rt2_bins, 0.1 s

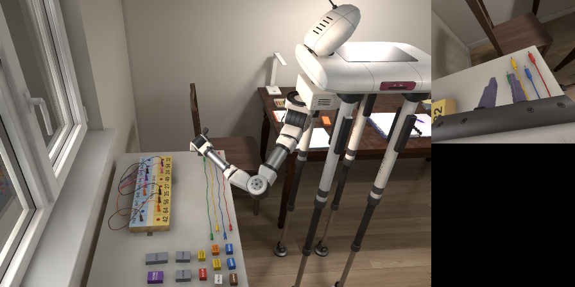R 660 -208 849, -8 -71 -70, -99 12 -1, 26. Base. Camera 735 1275 1907, -8 -82 -56, -100 8 2

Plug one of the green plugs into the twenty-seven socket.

0 126 126 118 124 129 133 195 128 128 128
